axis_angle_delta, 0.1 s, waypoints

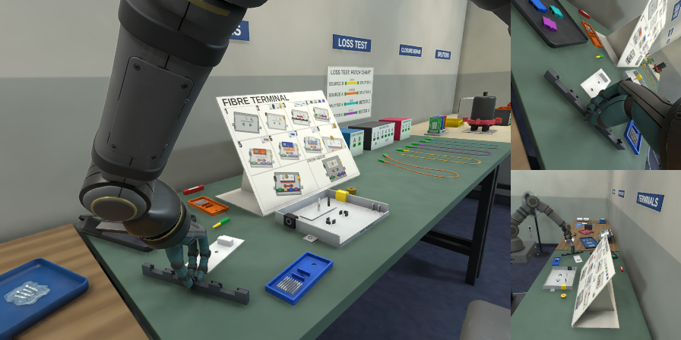R 506 19 19, 0 0 -100, 30 -95 0, 4, tips 13 31 105, 20 48 105, 5 48 106. Base. Camera 174 239 292, 63 -73 -27, -76 -65 -5

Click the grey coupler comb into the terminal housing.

position: 0.3 -0.7 5.0; rotation: 0.05 -1.00 -0.02 0.5; gripper: 0.0; thumb: 0.2 1.8 -0.6; index: -0.2 -0.9 -0.3; middle: 0.0 -1.0 -0.5
